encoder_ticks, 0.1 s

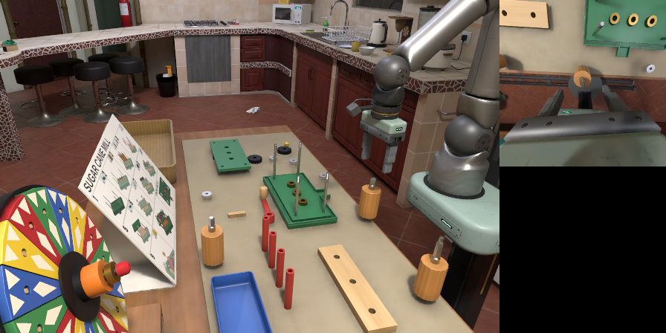R joints -3 -5 6 132 1 54 1, 348 51 190, 0 0 -100, 14 -99 0, 74. Torso joints 506. Base. Camera 848 803 592, -20 -87 -45, -98 22 1
2010,1985,2114,3551,2055,2658,2054,74,506,0,0,2048

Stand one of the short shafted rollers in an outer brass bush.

2010,1993,2114,3557,2055,2645,2053,74,506,0,0,2048
